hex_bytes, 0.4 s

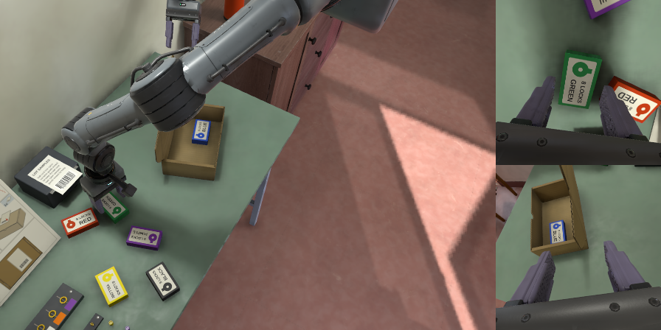R -107 839 1001, -3 67 -74, -99 7 10, 64. L -256 996 555, 1 100 0, -68 1 -73, 58. Base. Camera 1830, 9 82 57, 99 -11 0

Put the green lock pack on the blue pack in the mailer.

80080080080080080050B8057FA9897F47FA81D770800800800
